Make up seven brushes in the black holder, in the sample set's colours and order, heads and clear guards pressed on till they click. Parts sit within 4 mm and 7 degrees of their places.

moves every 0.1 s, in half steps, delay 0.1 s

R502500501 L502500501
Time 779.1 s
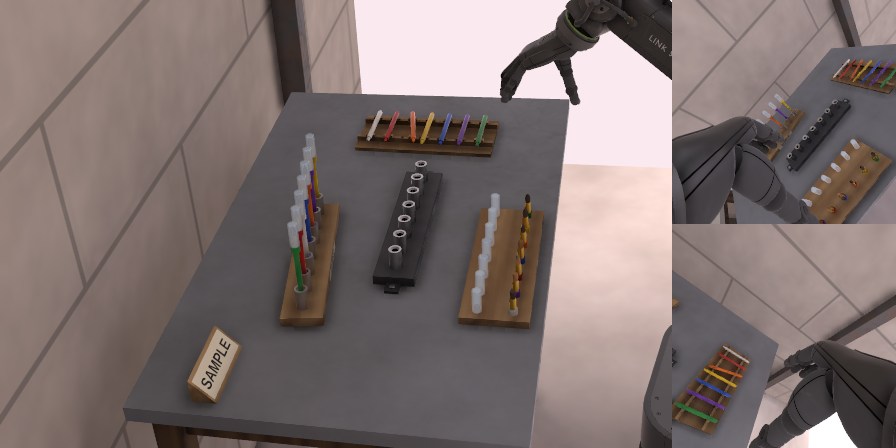C534 R554693742500600500409500540080t513490603i518589604m503590605r489590602l476588586e636643779 L560702628500600500592500460081t513510603i518411604m503410605r489410602l476412586e633691575

B500502500
B501507502
B502514504
B504521505
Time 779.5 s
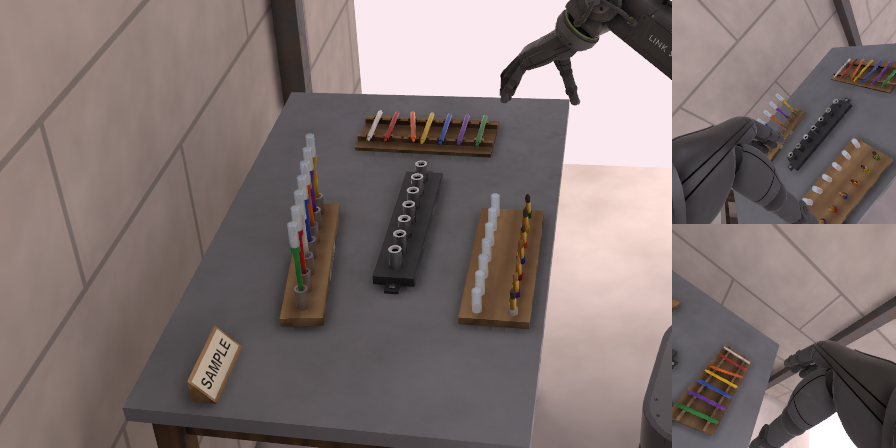C534 R553692740500600500408500540080t513490603i518589604m503590605r489590602l476588586e636643777 L559701626500600500592500460081t513510603i518411604m503410605r489410602l476412586e632691574

B505528506
B506534508
L501502498 B506539510
B507544511
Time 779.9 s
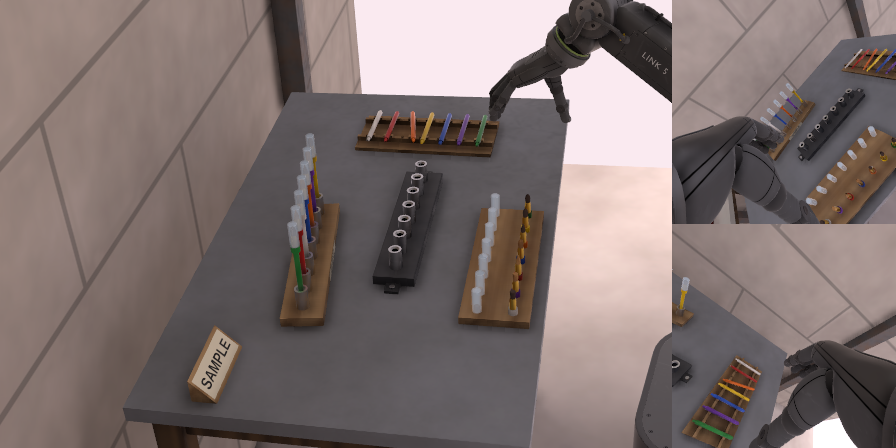C534 R545693726500600500408500538080t513490603i518589604m503590605r489590602l476588586e627643766 L553701612500600500593500462081t513510603i518411604m503410605r489410602l476412586e628691563

B508548512
B508552512
B508556513
B509558514
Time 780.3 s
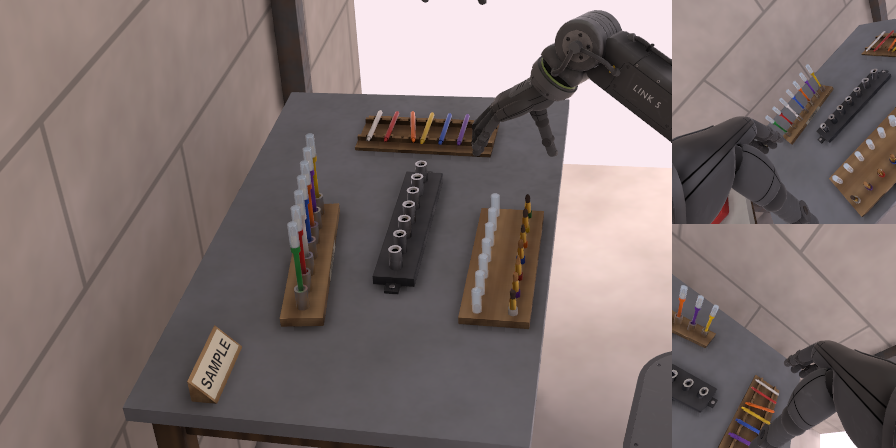C534 R532693702500600500406500535080t513490603i518589604m503590605r489590602l476588586e613643746 L544701588500600500594500466081t513510603i518411604m503410605r489410602l476412586e621691543

B510560515
B509560515
B509560514
B509559514
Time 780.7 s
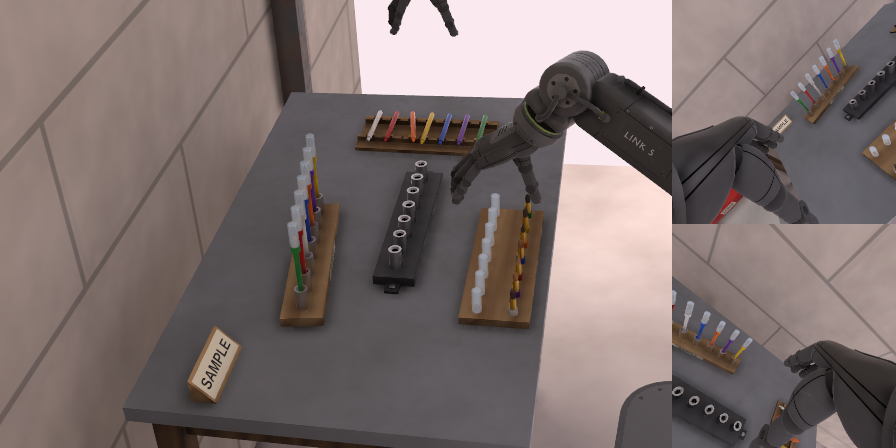C534 R517693672500600500405500530080t513490603i518589604m503590605r489590602l476588586e597643720 L534702559500600500595500470081t513510603i518411604m503410605r489410602l476412586e614691518

B509558514
B509555514
B509551513
B508547511
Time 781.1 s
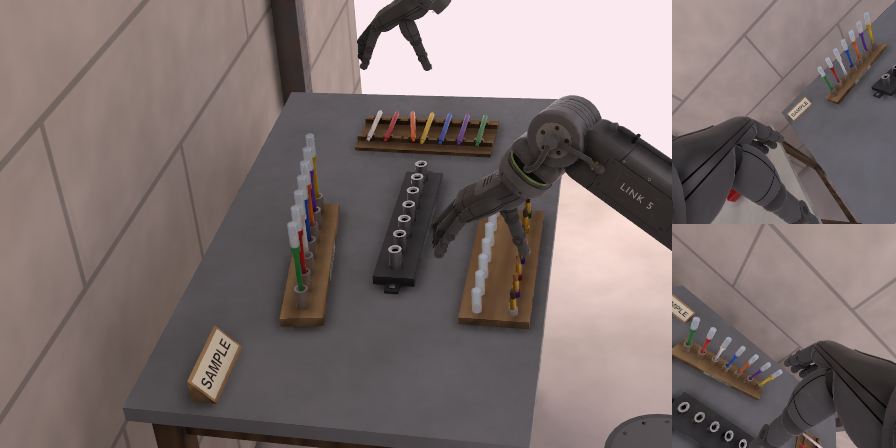C534 R504693643500600500404500526080t513490603i518589604m503590605r489590602l476588586e582643694 L527702531500600501597500474081t513510603i518411604m503410605r489410602l476412586e607691493

B507543510
R505500503 B506538509
B505532508
B504526506
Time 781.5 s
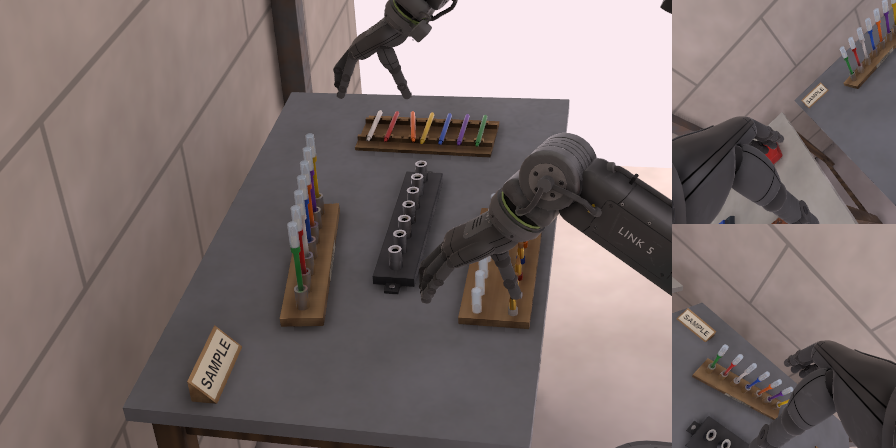C534 R496693622500600500403500523080t513490603i518589604m503590605r489590602l476588586e571643675 L522702510500600501597500477081t513510603i518411604m503410605r489410602l476412586e603691474

B503520505
B502513503
hold
hold
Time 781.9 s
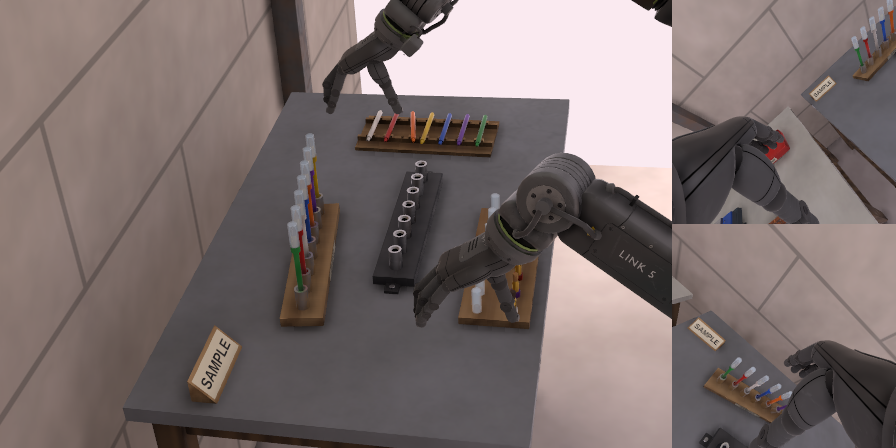C534 R493693612500600500402500522080t513490603i518589604m503590605r489590602l476588586e566643665 L520702502500600501598500478081t513510603i518411604m503410605r489410602l476412586e602691465

hold
hold
hold
hold
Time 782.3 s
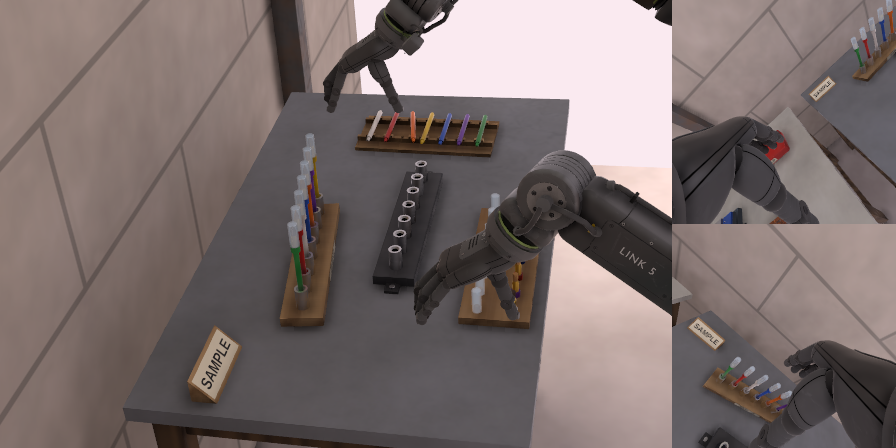C534 R493693613500600500402500522080t513490603i518589604m503590605r489590602l476588586e566643665 L520701503500600500598500478081t513510603i518411604m503410605r489410602l476412586e601691465

hold
hold
hold
Ri499500500m500489500r500496501
Ri497500500m500467492r500476499l501487505
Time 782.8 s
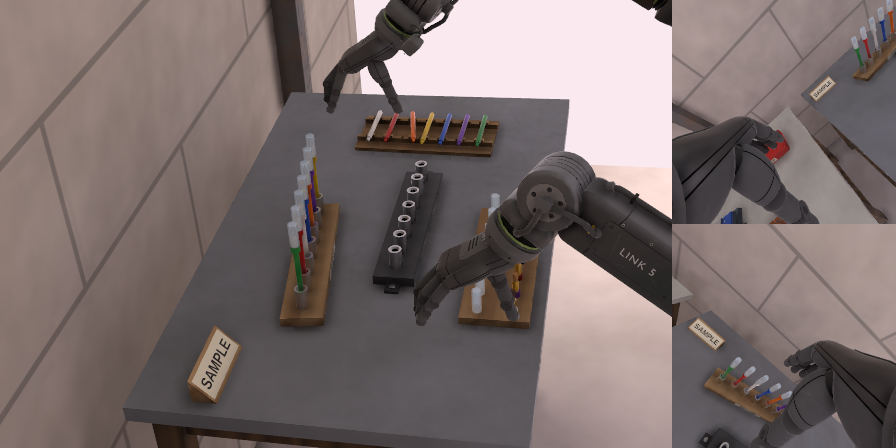C534 R493693613500600500402500522080t513490603i518589604m503590605r489590602l476588586e566643665 L520702502500600500598500478081t513510603i518411604m503410605r489410602l476412586e602691465

Ri496500500m501452473r501449481l504461502
Ri496500500m502460461r502450459l506447481
Rm502480466r503471456l505460461
Rm501495482l503483465
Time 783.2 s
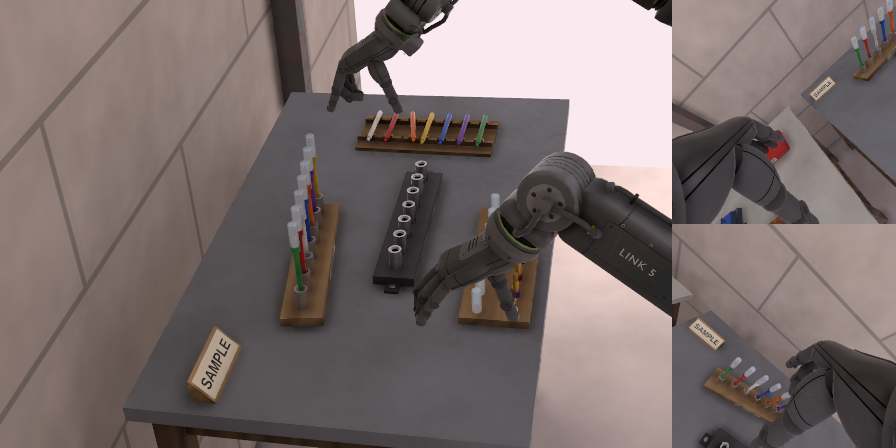C534 R493693613500600500402500522063t513490603i514589604m504542581r490541585l479549587e566643665 L520702502500600500598500478081t513510603i518411604m503410605r489410602l476412586e602691465

hold
Rm500500498
R504502499498500501500r500500499l501500498
R506506492489500497500
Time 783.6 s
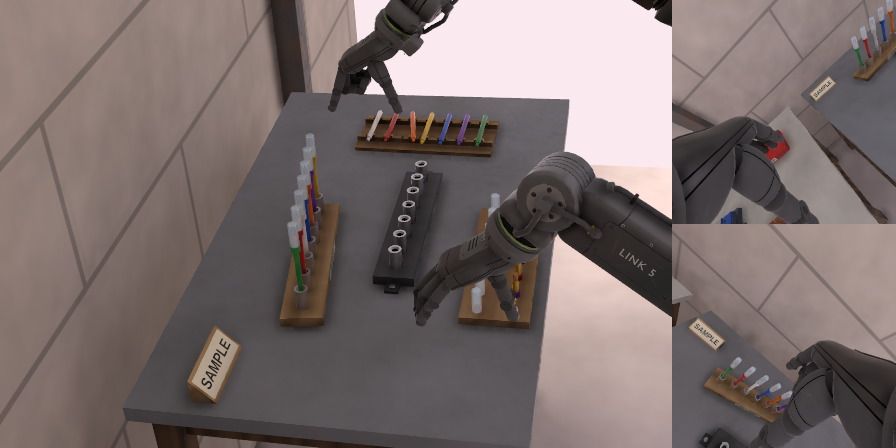C534 R493693613500600500402500522060t513489603i513588604m505537563r491534556l482532553e566643665 L520702502500600500598500478081t513510603i518411604m503410605r489410602l476412586e602691465

R512514474471502491500
R522522451444506484500l500500499e491530529
R532522427415512475500e492544546
R540504411385520467500e492562562
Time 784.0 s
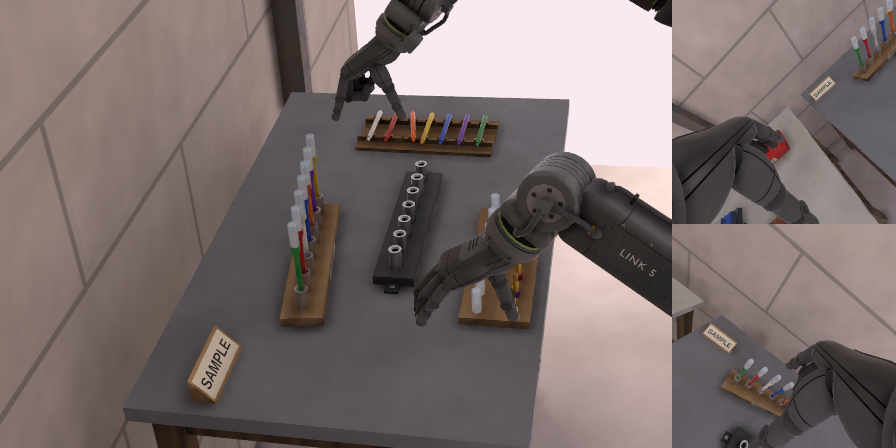C534 R494695608504599485403508523060t513489603i513588604m505537562r491534556l482532551e565645667 L520702502500600500598500478081t513510603i518411604m503410605r489410602l476412586e602691465

R543472406359532453500l500501499e494582576
R535428422334544439500e501600589
R515382465315558421500e514614598
R485346535300570403500e530628604
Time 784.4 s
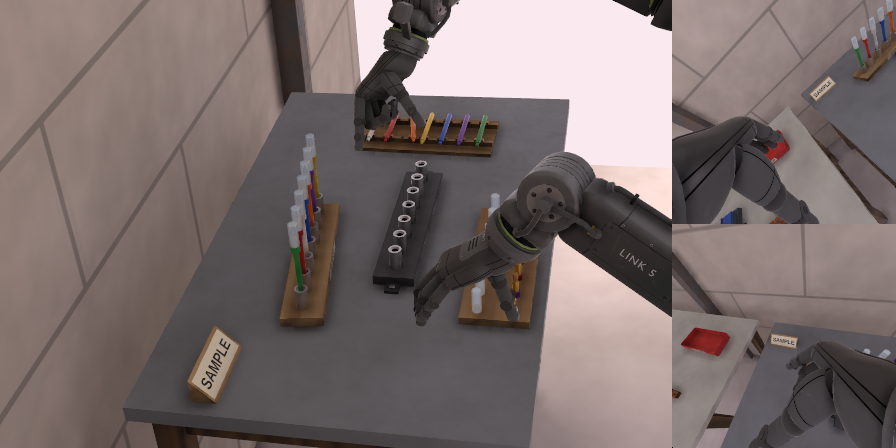C534 R501690590516557420414548516060t513489603i513588604m505537562r491534556l482533550e564658679 L520702502500600500598500478081t513510603i518411604m503410605r489410602l476412586e602691465

R451338625289578387500e552636608
R423362722280582377500
R411422810275584370500
R425502870273586371500
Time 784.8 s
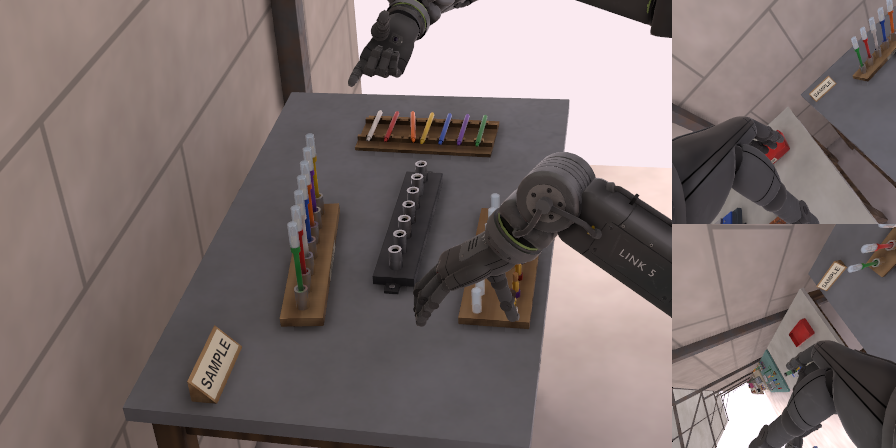C534 R494660604473444421455580459060t513489603i513587604m505537562r491534556l482533550e572678697 L520702502500600501598500478081t513510603i518411604m503410605r489410602l476412586e602691465

R466588896274588376500
R523662887281592385500e650584572
R588710849294600398500e659562559
R644722789318604410500e658532547
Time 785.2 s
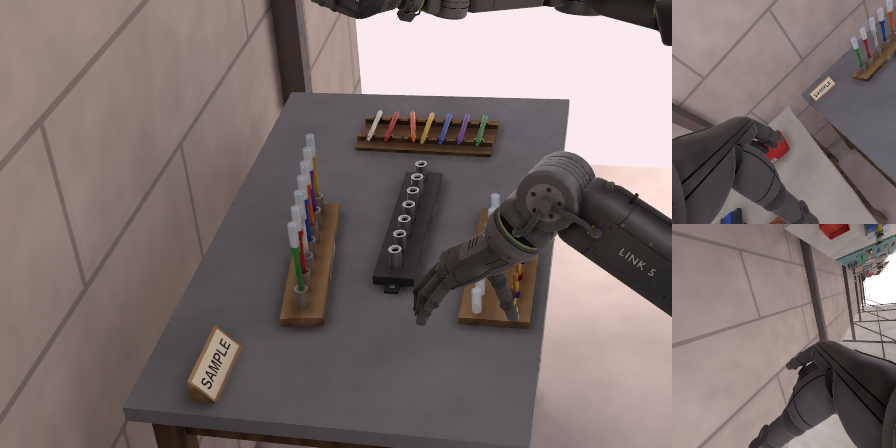C534 R483668673415464537456511411060t513489603i513587604m505537562r491534556l482533550e594697712 L520702503500600500598500478081t513510603i518411604m503410605r489410602l476412586e602691465

R679702721349604425500e648504535
R688662661382598439500e631482525
R678620614412588451500e606468515
R658582580435578459500e583462509
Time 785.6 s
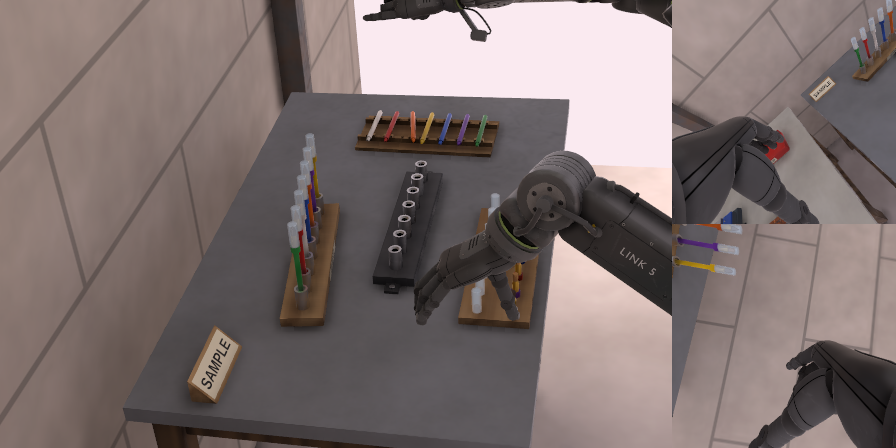C534 R510706717455557569411475462060t513489603i513587604m505537562r491534556l482533550e620700719 L520701503500600500598500478081t513510603i518411604m503410605r489410602l476412586e602691465

R635554555454566467500e566458505
R613534536467554471500e546456502
R589522522477544477500e533462501
R567512511485534481500e521472501
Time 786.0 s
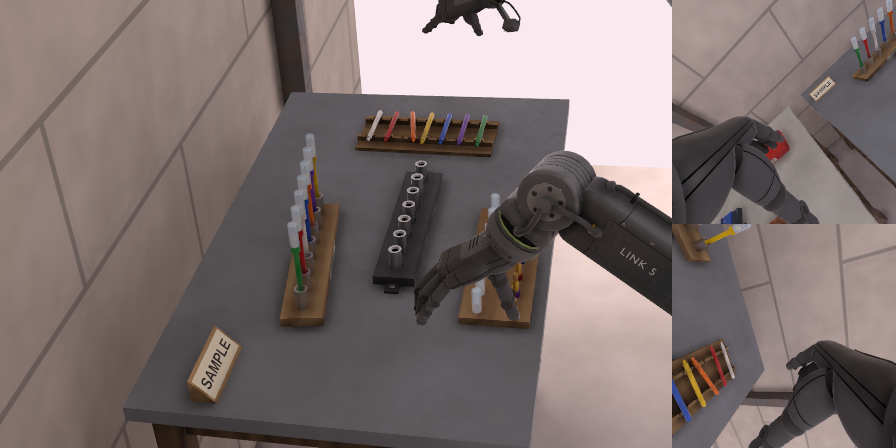C534 R536719728496583556401490508060t513489603i513587604m505537562r491534556l482533550e633692721 L520701503500600500598500478081t513510603i518411604m503410605r489410602l476412586e602691465

R545506506491524488500e512480499
R526504503e506490498
R513502503497506497500
R504502501
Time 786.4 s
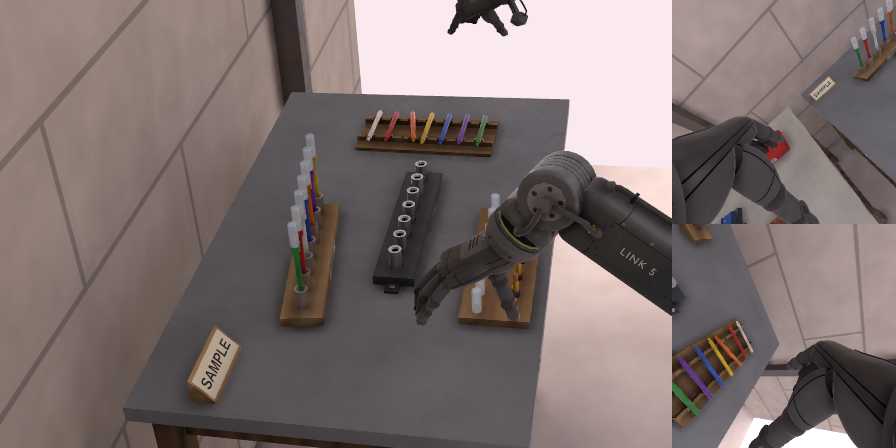C534 R545720729511587549403499524060t513489603i513587604m505537562r491534556l482533550e636687721 L520701503500600500598500478081t513510603i518411604m503410605r489410602l476412586e601691465

hold
hold
hold
hold
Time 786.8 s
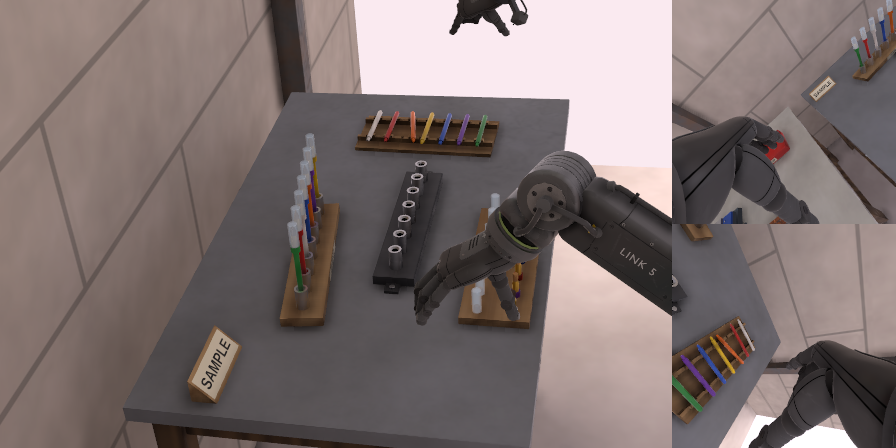C534 R546720729512587548403500525060t513489603i513587604m505537562r491534556l482533550e636688721 L520701503500600500598500478081t513510603i518411604m503410605r489410602l476412586e601691465

hold
R502502499
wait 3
R502528499t500505501i500494501
R502558499t500511501i500489501
R502588499t500512501i500488500
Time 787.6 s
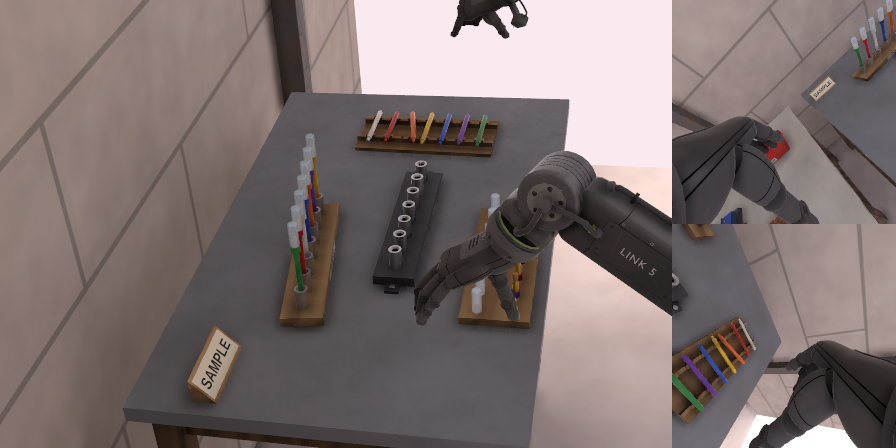C534 R546723729512587548403500525055t513492604i513583606m505537562r491534556l482533550e636687721 L520701503500600500598500478081t513510603i518411604m503410605r489410602l476412586e601691465

R502608499t500513500
R502620499t500512500i500492499
R502624499t500512500i500489500
R502622499t500512500i500487500
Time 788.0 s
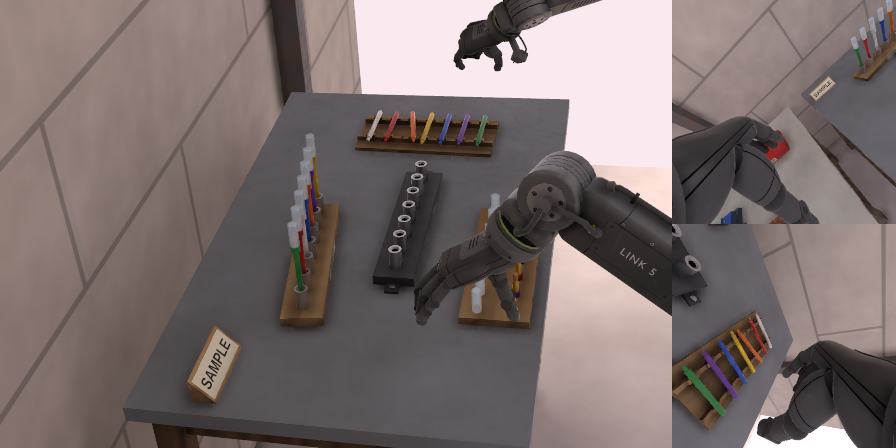C534 R546741729512587548403500525033t513508604i513571605m505537562r491534556l482533550e636691720 L520701503500600500598500478081t513510603i518411604m503410605r489410602l476412586e601691465

R502614499t500510500i500488500
R501600498t500508500i500490500
R501582498t500508500i500496500
R502552499t500503500i500497500
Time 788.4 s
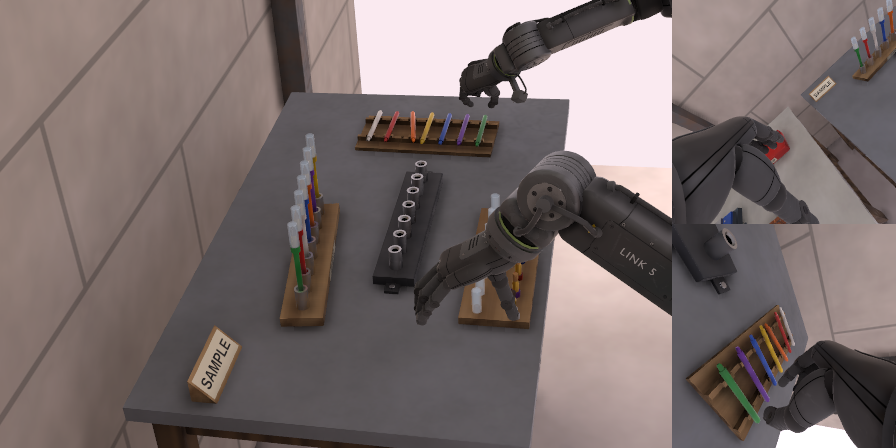C534 R546760729512587548403500525014t513520605i513557605m505537562r491534556l482533550e635702719 L520701503500600500598500478081t513510603i518411604m503410605r489410602l476412586e601691465

R502524499t500504500i500498500
Rt501511497i502487497m500500499r500500499l500500499
Rt500502500i500499500m500500501l501500500
Rm500500501
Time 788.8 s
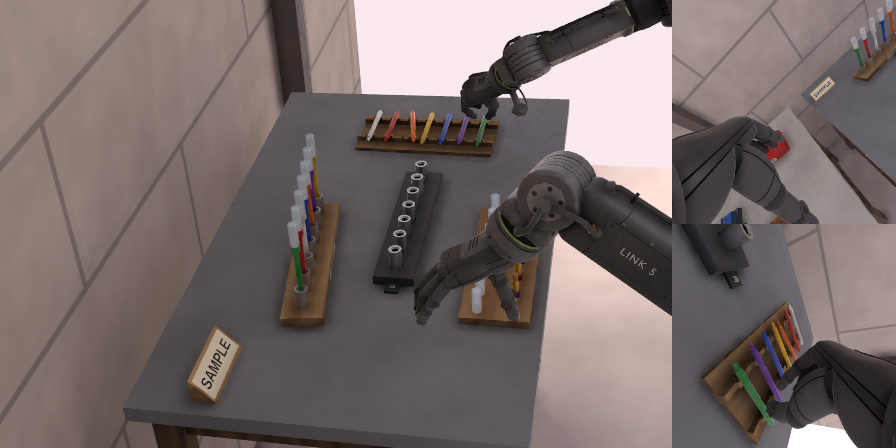C534 R546765729512587548403500525002t513528604i514549604m505537562r491534555l482533550e635706718 L520701503500600500598500478081t513510603i518411604m503410605r489410602l476412586e601691465

hold
R500514500
R500536500
R500550500m500500499
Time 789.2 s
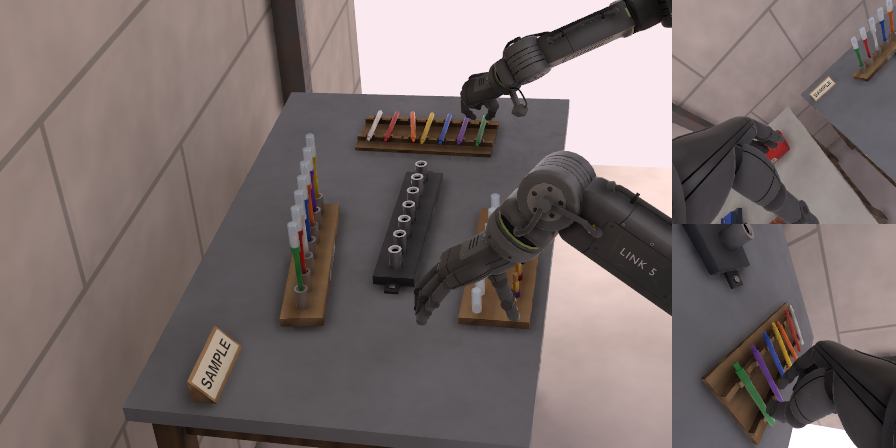C534 R546766729512587548403500525008t513525605i513554605m505537563r491534555l482533550e635706718 L520701503500600500598500478081t513510603i518411604m503410605r489410602l476412586e601691465

R500552500
R500540500
hold
R500510500
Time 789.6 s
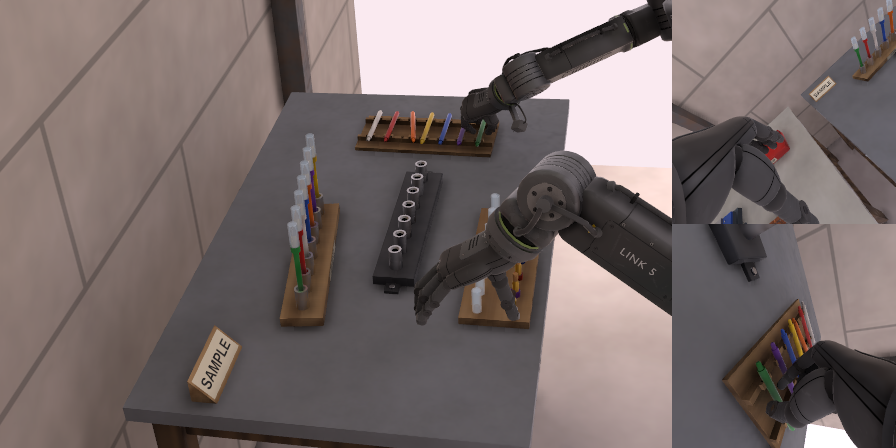C534 R546774729512587548403500525008t513525605i513554605m505537562r491534555l482533550e634712716 L520701503500600500598500478081t513510603i518411604m503410605r489410602l476412586e601691465

hold
Rt500506500i500495500
hold
Ri501495500
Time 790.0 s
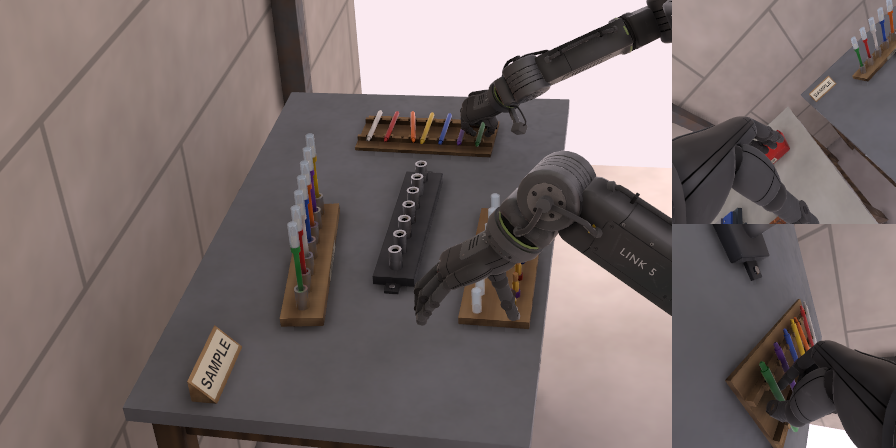C534 R546774729512587548403500525005t513527605i513552605m505537562r491534555l482533550e634713716 L520701503500600500598500478081t513510603i518411604m503410605r489410602l476412586e601691465

Rt500505500i501495500
Rt500505500i501495500
Rt500504498i500496498
Rt501506497i501494497m500500497r500500498l500500498
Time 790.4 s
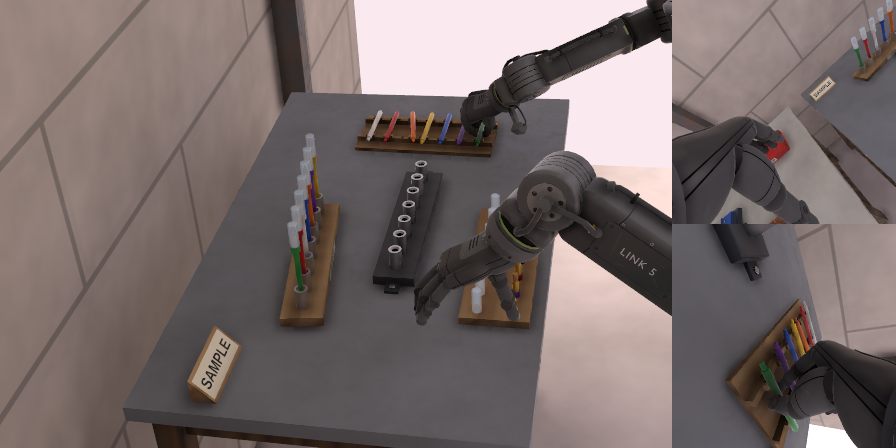C534 R546774729512587548403500525000t513531605i514549606m505537562r491534555l482533550e634713716 L520701503500600500598500478081t513510603i518411604m503410605r489410602l476412586e601691465

hold
R502488499t501509498i501492498r500500497l500500498
R502466499m500500497l500500498
R496442486492500502500
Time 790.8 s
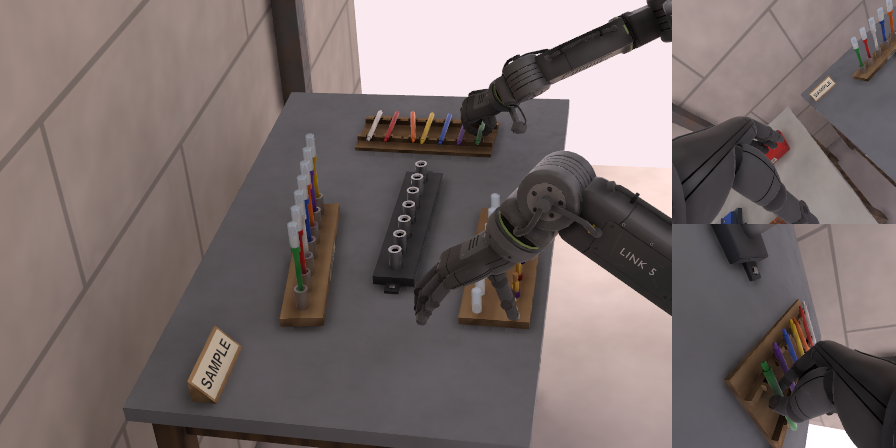C534 R546773729512587548403500525000t513531604i514548605m505537559r492534553l482533548e634712716 L520701503500600500598500478081t513510603i518411604m503410605r489410602l476412586e601691465

R484428465480498503500m500500497r500501498l500501498
R474428441469498506500
R467436424459498509500
R463446415455498508500
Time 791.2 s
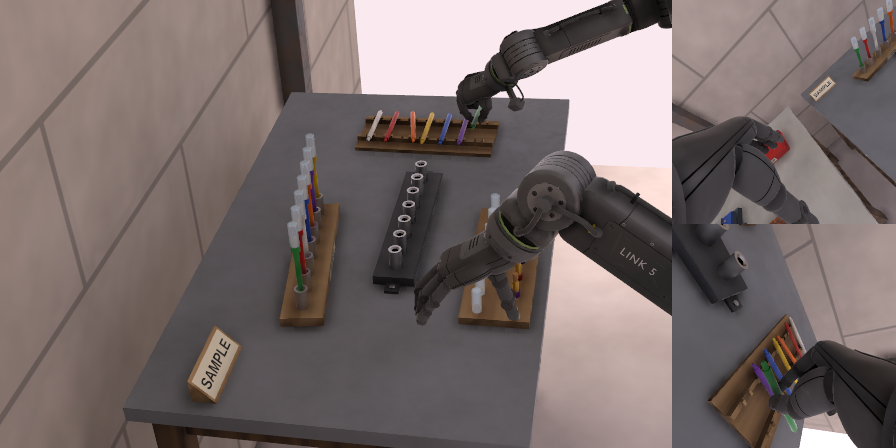C534 R543762722509592537403500524000t513531605i513548606m505537556r492534551l482534546e634707718 L520701503500600500598500478081t513510603i518411604m503410605r489410602l476412586e601691465

R459454410453498509500
R458462406453498509500
R458468404453498511500
R457472402453498511500
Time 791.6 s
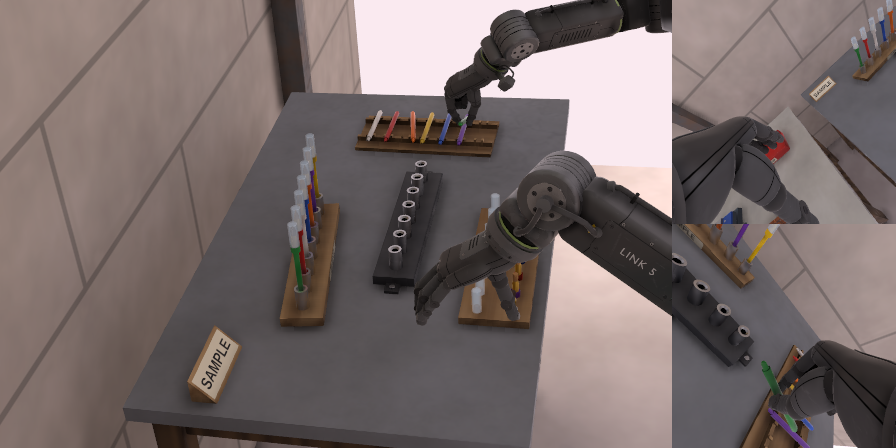C534 R536754706504599511403502523000t513531605i513548606m505537556r492534550l482534545e630710717 L520701503500600500598500478081t513510603i518411604m503410605r489410602l476412586e601691465

R455474402453498511500
R456476404453496511500
R456480404453496511500e459540478
R457482402453498511500
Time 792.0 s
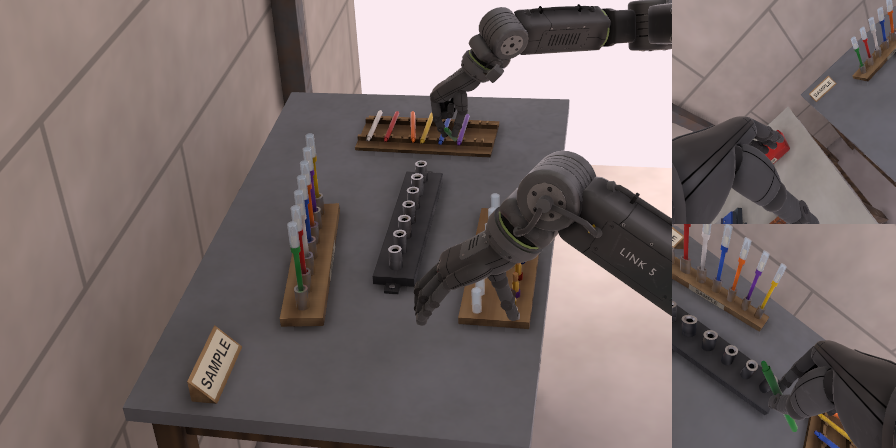C534 R528749688499599483402502521000t513531605i513548606m505537556r492534550l482534545e623717714 L520701503500600500598500478081t513510603i518411604m503410605r489410602l476412586e601691465

R457484402453498511500
R457486400451498509500
R457488402451498511500
R455490402453498511500
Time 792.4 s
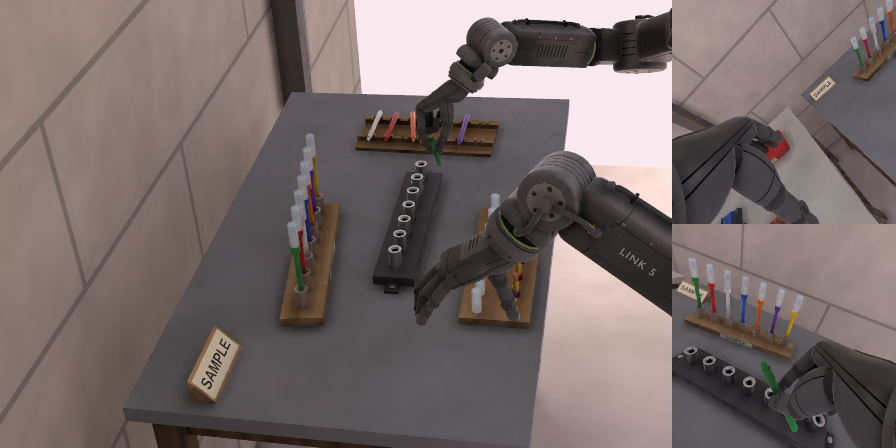C534 R520746670494590456402502519000t513531605i513548606m505537556r492534550l482534545e616725709 L520701503500600500598500478081t513510603i518411604m503410605r489410602l476412586e601691465

R457492402453498511500
R457494400453498511500
R457496400453498511500
R457500400453498511500
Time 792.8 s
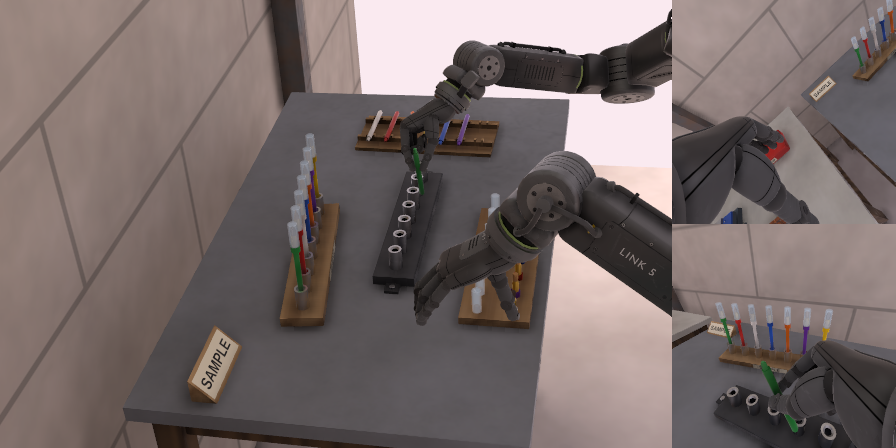C534 R512744652490573433401501517000t513531605i513548606m505537556r492534550l482534545e609734700 L520701503500600500598500478081t513510603i518411604m503410605r489410602l476412586e601691465

R456504398455498510500
R458510406463500508500
R465516416474500505500
R475516438486500504500
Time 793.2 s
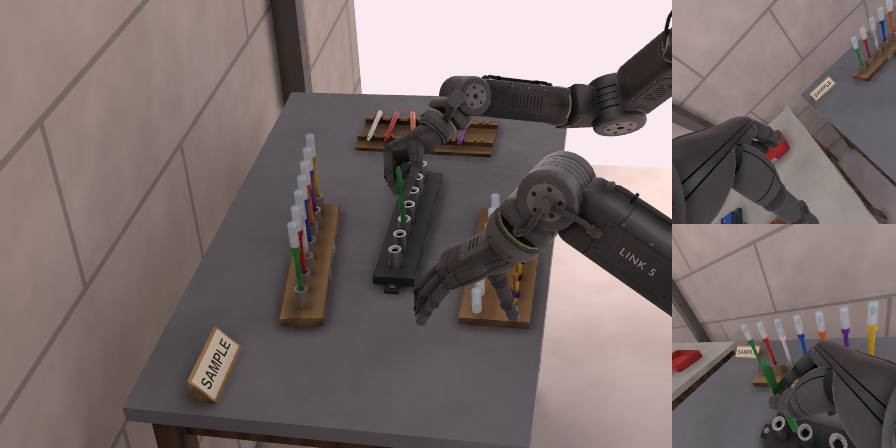C534 R504744634487554417401500515000t513531605i513548606m505537556r492534550l482534545e602742689 L520701502500600500598500478081t513510603i518411604m503410605r489410602l476412586e601691465

hold
R496506486
R499502498
hold
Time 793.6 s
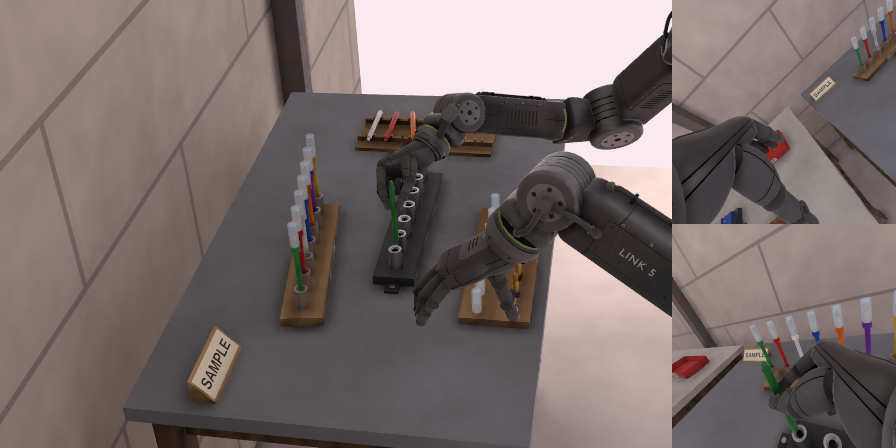C534 R501746628487550415401500515000t513531605i513548606m505537556r492534550l482534545e599745683 L520702502500600500598500478081t513510603i518411604m503410605r489410602l476412586e601691465

hold
R501512502499500502500
R499524502
R501530502
R501530502
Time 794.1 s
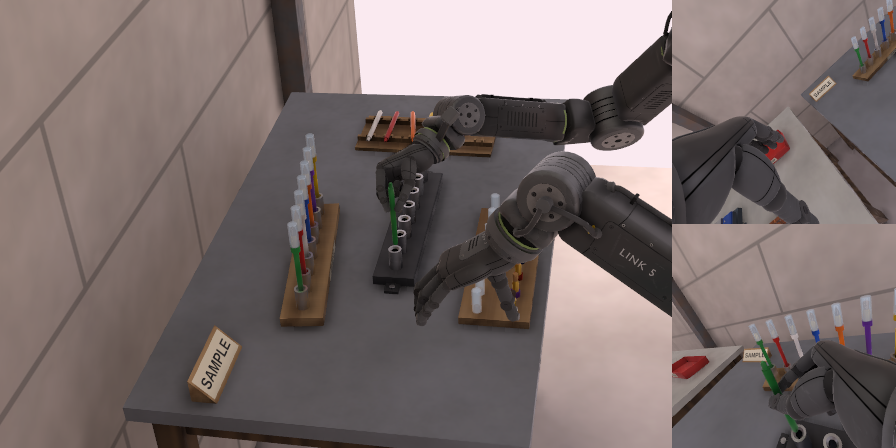C534 R501747628486550414401499515000t513531605i513548606m505537556r492534550l482534545e600746682 L520702502500600500598500478081t513510603i518411604m503410605r489410602l476412586e601691465

R502530501
R502534499
R502536499
R500534500
